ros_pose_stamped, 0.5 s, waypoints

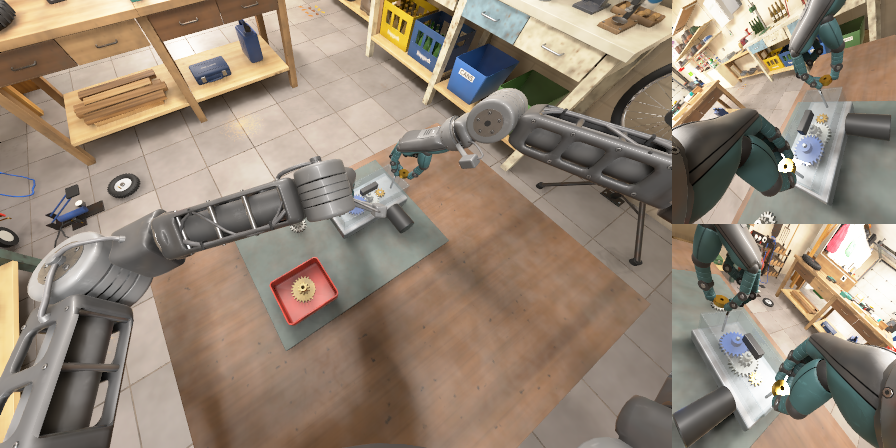R 569 -232 133, -2 0 -100, 64 77 -1, 16, tips 15 32 124, 24 64 125, 6 62 125, -11 43 56. L 497 -64 136, -1 -1 -100, -96 29 1, 17, tips 15 -31 124, 24 -61 126, 6 -64 125, -10 -43 57. Base. Head -8 64. Camera 222 -8 596, 44 -6 -90, -13 -99 0
right_pose: {position: {x: 0.5689, y: -0.2317, z: 0.1334}, orientation: {x: -0.338, y: -0.941, z: 0.004, w: 0.007}}
right_gripper: {position: 0.0162}
right_thumb: {thumb_x: 0.0152, thumb_y: 0.0320, thumb_z: 0.1240}
right_index: {index_x: 0.0236, index_y: 0.0640, index_z: 0.1252}
right_middle: {middle_x: 0.0056, middle_y: 0.0622, middle_z: 0.1247}
right_ring: {ring_x: -0.0108, ring_y: 0.0430, ring_z: 0.0558}
left_pose: {position: {x: 0.4971, y: -0.0636, z: 0.1357}, orientation: {x: 0.596, y: -0.803, z: 0.000, w: 0.008}}
left_gripper: {position: 0.0169}
left_thumb: {thumb_x: 0.0151, thumb_y: -0.0305, thumb_z: 0.1240}
left_index: {index_x: 0.0238, index_y: -0.0612, index_z: 0.1257}
left_middle: {middle_x: 0.0064, middle_y: -0.0637, middle_z: 0.1250}
left_ring: {ring_x: -0.0099, ring_y: -0.0427, ring_z: 0.0565}
base: {forward: 0.0000, left: 0.0000, turn_left: 0.000}
head: {pan: -0.135, tilt: 1.112}

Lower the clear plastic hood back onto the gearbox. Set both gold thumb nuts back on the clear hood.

right_pose: {position: {x: 0.5897, y: -0.2206, z: 0.1290}, orientation: {x: -0.339, y: -0.941, z: 0.002, w: 0.005}}
right_gripper: {position: 0.0012}
right_thumb: {thumb_x: 0.0162, thumb_y: 0.0417, thumb_z: 0.1214}
right_index: {index_x: 0.0229, index_y: 0.0585, index_z: 0.1241}
right_middle: {middle_x: 0.0064, middle_y: 0.0598, middle_z: 0.1233}
right_ring: {ring_x: -0.0108, ring_y: 0.0430, ring_z: 0.0557}
left_pose: {position: {x: 0.5124, y: -0.0585, z: 0.1309}, orientation: {x: 0.596, y: -0.803, z: 0.001, w: 0.007}}
left_gripper: {position: 0.0023}
left_thumb: {thumb_x: 0.0160, thumb_y: -0.0383, thumb_z: 0.1222}
left_index: {index_x: 0.0227, index_y: -0.0572, index_z: 0.1244}
left_middle: {middle_x: 0.0063, middle_y: -0.0614, middle_z: 0.1238}
